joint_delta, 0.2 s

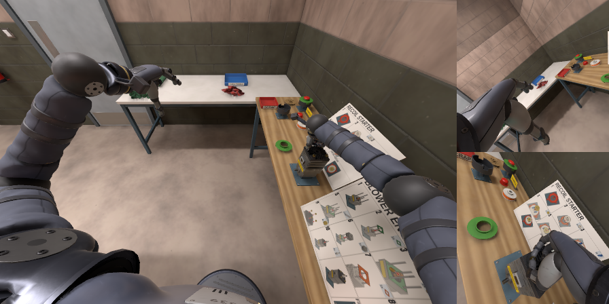R joints 74 19 -79 52 38 -74 76, 742 -214 1031, 0 0 -100, 80 -60 0, 0, tips 17 35 106, 19 56 109, 7 45 62, -10 43 56, -22 42 51. L joints 37 66 -3 128 57 -77 33, 519 330 1325, 46 -5 -88, -88 8 -47, 96, tips 15 13 123, 24 -106 124, 6 -106 126, -10 -40 66, -22 -39 60. Torso joints 843. Base. Camera 128 22 1555, 66 19 -73, 27 -96 0

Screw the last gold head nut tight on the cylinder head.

R500501501501502499499501t500498500i500501500m500500500r500500500l500500500 L500500500500500500500500t500500500i500500500m500500500r500500499l501500500 B500500500
